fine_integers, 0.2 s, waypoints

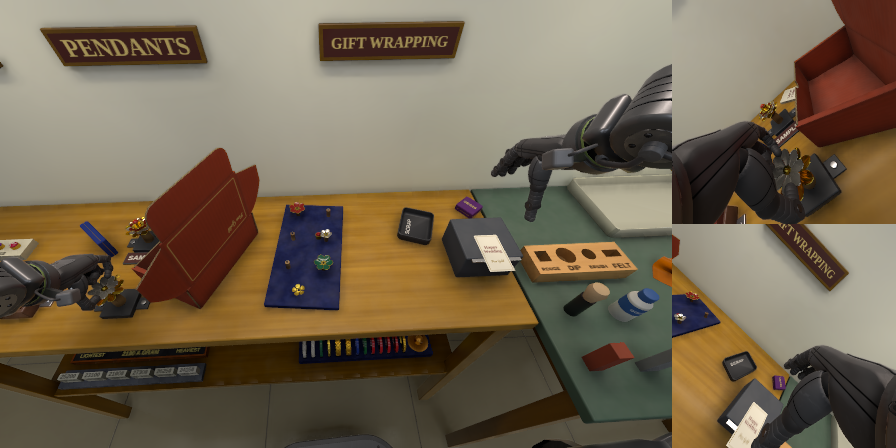R 434 -312 257, 0 0 -100, 100 0 0, 81, tips 13 -10 103, 18 89 104, 3 90 105, -11 90 102, -24 88 86. L 437 405 66, 0 0 -100, -100 0 0, 23, tips 13 -14 91, 14 -63 91, 5 -37 58, -9 -34 51, -18 -34 46. Base. Camera 129 -8 564, 65 -6 -76, -9 -100 0
43439,-31209,25748,-22200,-22203,8,8060,1254,-1035,10329,1775,8898,10428,331,8962,10528,-1055,8989,10218,-2367,8784,8576,43730,40524,6601,-22174,22237,51,2292,1305,-1438,9054,1352,-6322,9103,512,-3658,5760,-880,-3418,5075,-1825,-3383,4608,0,0,0

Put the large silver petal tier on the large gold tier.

43468,-31249,25700,-22204,-22208,1,8060,1252,-1034,10330,1776,8898,10428,330,8961,10529,-1056,8989,10218,-2367,8783,8577,43581,40563,5813,-22184,22246,68,2053,1297,-1562,8950,1360,-6022,9058,509,-3655,5798,-846,-3424,5130,-1782,-3342,4644,-14,27,2
